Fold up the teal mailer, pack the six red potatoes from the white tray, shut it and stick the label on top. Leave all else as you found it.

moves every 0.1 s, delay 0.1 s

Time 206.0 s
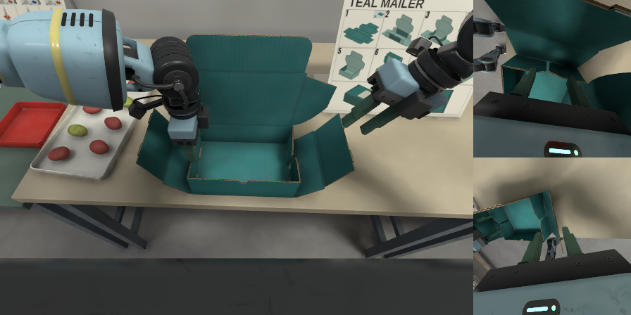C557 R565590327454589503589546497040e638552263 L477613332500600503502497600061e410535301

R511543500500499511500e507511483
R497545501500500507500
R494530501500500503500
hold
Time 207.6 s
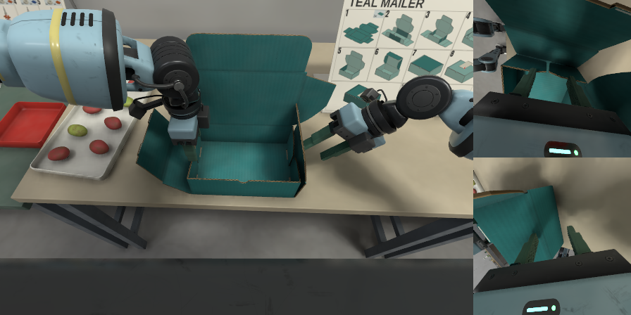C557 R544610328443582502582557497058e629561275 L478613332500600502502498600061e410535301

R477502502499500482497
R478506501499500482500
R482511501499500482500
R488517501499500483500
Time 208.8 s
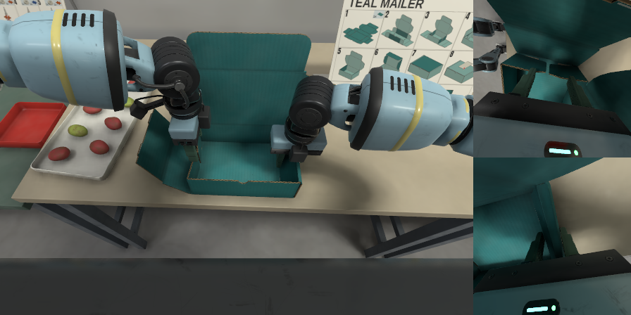C557 R535627329500600507600500497033e606561294 L478613332500600502503498600062e410535301

R505500505515500499481 L497500501500499500500
R504499505515500499500
R504499504514500500500 L499501500
R502500501509500500500
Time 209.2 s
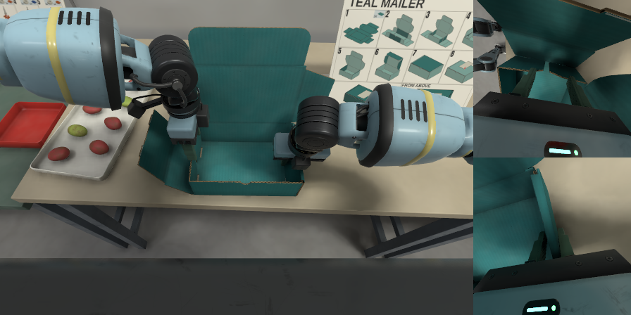C557 R537627331501595530600500497014e610562292 L477612333500600503502497600061e410535301

R501500500 L500502499
hold
R500500501500500500493
R500500501500500500493
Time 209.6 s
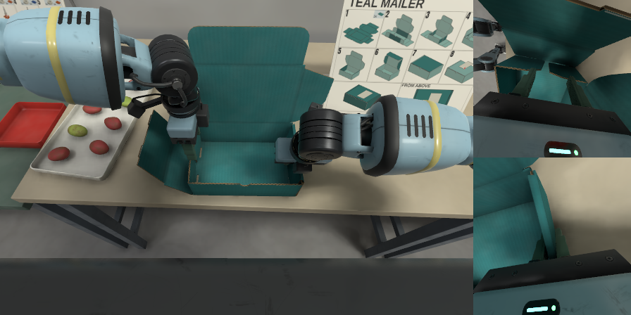C557 R538627331501594535600500496014e610562291 L477612333500600503502497600061e410535301

R499500500500500500495
R499500500500500500495
R499500500500500500495
hold
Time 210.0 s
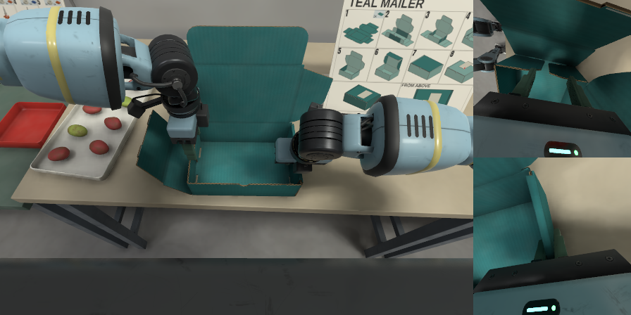C557 R538627331501594535600500497009e610562291 L477612333500600503502497600061e410535301

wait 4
R500501501
R500505501e499499501
R500510500
R500515500
R500519500
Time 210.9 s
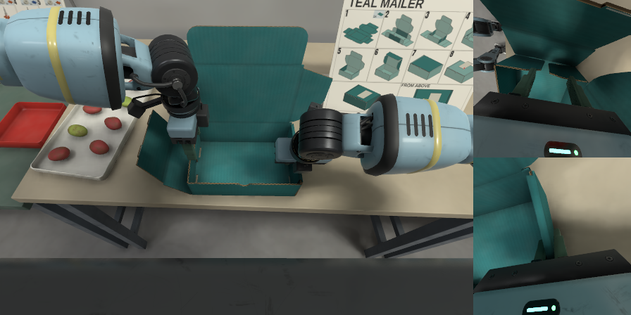C557 R538627331501594535600500498009e610561292 L477612333500600503502497600061e410535301

hold
R500519500499501500509
hold
hold
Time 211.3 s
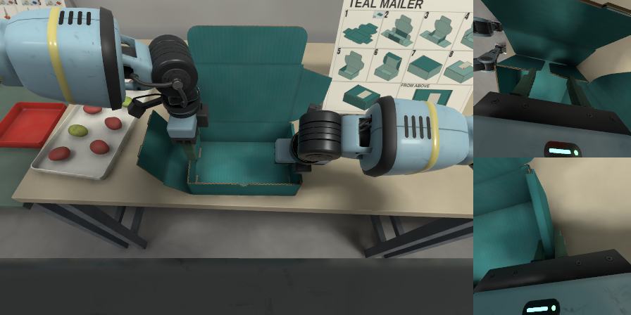C557 R538628331501594534600500497010e609562292 L477612333500600503502497600061e410535301

R500513501
hold
hold
hold
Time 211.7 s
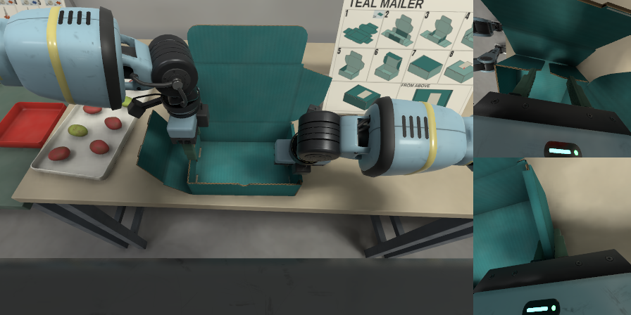C557 R538629331501594534600500497010e609562292 L477612333500600503502497600061e410535301

R500501501500500500500
hold
hold
hold
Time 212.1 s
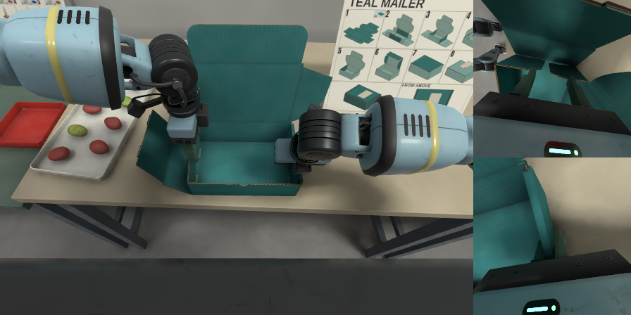C557 R538628331501594534600500497010e610562292 L477612333500600503502497600061e410535301

hold
R500500500500500500500
hold
hold
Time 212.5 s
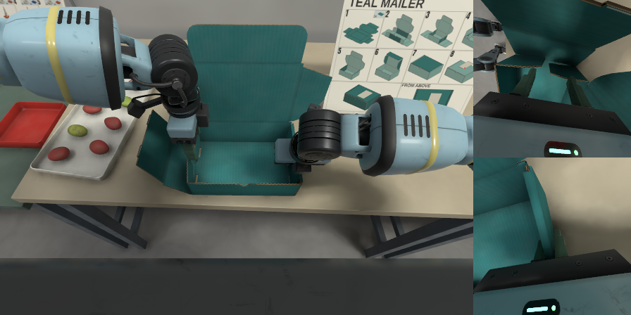C557 R538628331501594533600500497010e610562292 L477612333500600503502497600061e410535301

hold
R500501501500500500510
R500501501500500500503
R500503500
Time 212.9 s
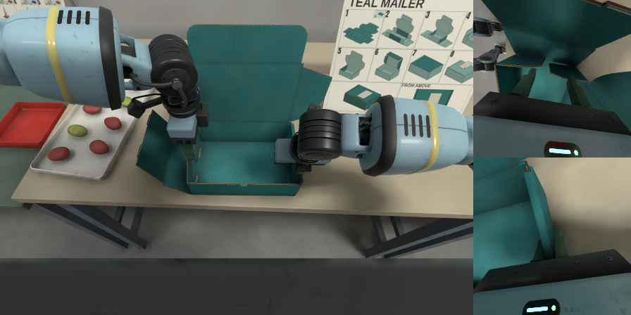C557 R537628331501594533600500498020e610562292 L477612333500600503502497600061e410535301

R501510500501501500500
R501515500
R501515500
R502514500
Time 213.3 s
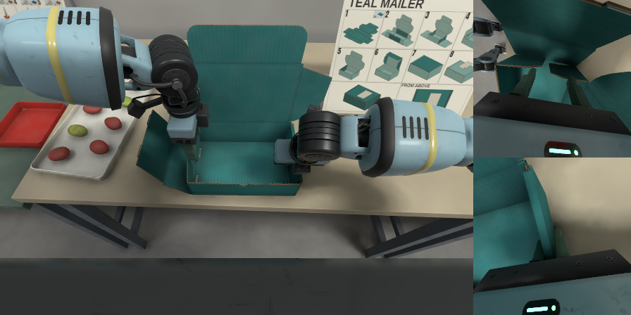C557 R537629331500594534600501497013e610563292 L477612333500600503502497600061e410535301

hold
hold
hold
hold
